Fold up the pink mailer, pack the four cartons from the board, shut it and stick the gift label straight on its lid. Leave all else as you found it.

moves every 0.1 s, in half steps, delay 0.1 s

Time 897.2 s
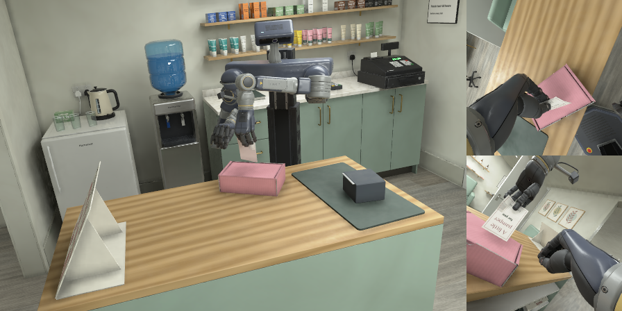C521 R478644650478570433478429433000t514544623i521551626m504549625r487551622l472553609e466673759 L501630616513591540529458586000t515461625i521452625m504448624r487453622l472451609e579584634

L501498501
Rm500499500
Rm500499500 L503498500
hold
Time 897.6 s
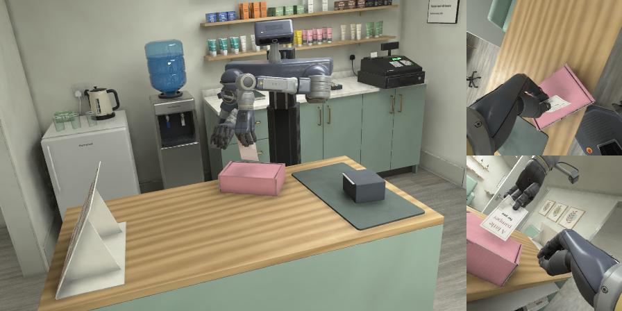C521 R478644650478570433478429433000t514542623i522551626m504550625r487551622l472553609e466673759 L501630616513591540529458586000t515460625i521450626m504448624r487453622l472451609e579584634

Rt500502500 Li499508497m500506496
hold
hold
L500514503500492497500
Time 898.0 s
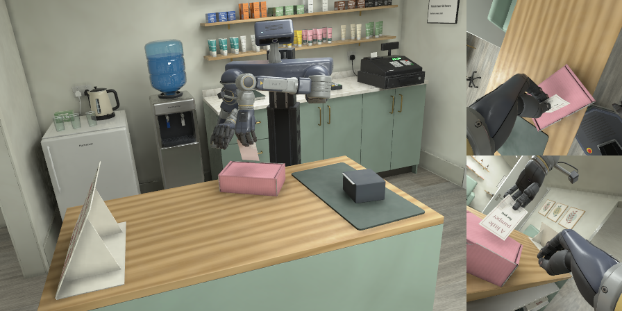C521 R478644650478570433478429433000t514541623i522551626m504549625r487551622l472553609e466673759 L501629616513591540529458586000t515460625i521450626m504448623r487453622l472451609e579584634

L500530503498486496500
L500536500498488496500
Rt501503499 L500536497
L498534493499498499500
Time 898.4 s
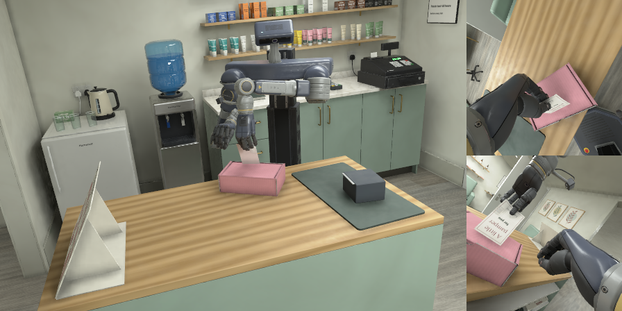C521 R478644650478570433478429433000t514542623i522551626m504549625r487551622l472553609e466673759 L501635616513591540522458588000t515460625i521450626m504448623r487453622l472451609e578586634

L497534489i498510496
L496532486e493514499
L495532485e494512500
L495530485
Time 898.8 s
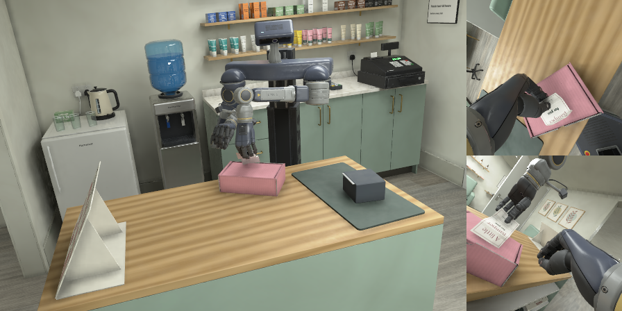C521 R478644650478570433478429433000t514542623i522551626m504549625r487551622l472553609e466673759 L500643613513591540520458588000t515458624i520448626m503448623r487453622l472451609e576590633

L496532486
L498532487
L497530489t503484494i500512496m501506497
L498518493
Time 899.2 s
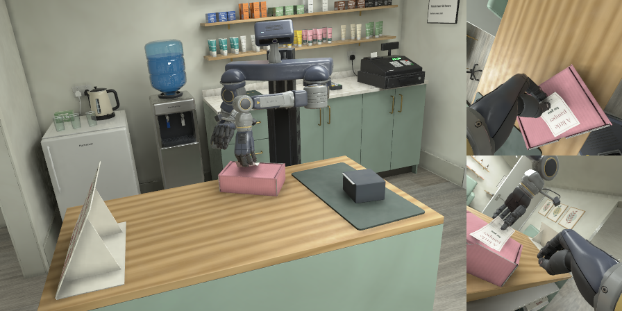C521 R478644650478570433478429433000t514542623i522551626m504549625r487551622l472553609e466673758 L499650610513591540521458588000t515458624i520448626m503448623r487453622l472451609e574594633

hold
hold
L505486510
Ri499497499 L507472517
